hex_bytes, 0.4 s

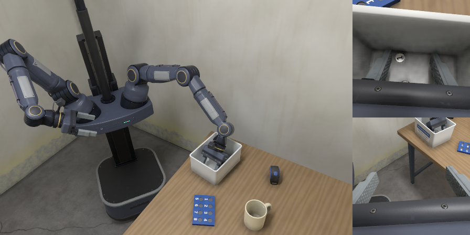R -414 731 878, 84 50 24, 30 -5 -95, 110. L 56 1016 823, -44 76 -47, -73 0 68, 62. Camera 1036, -5 63 77, 100 8 0

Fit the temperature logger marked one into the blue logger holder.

800800800800800800000801800801800800800D87
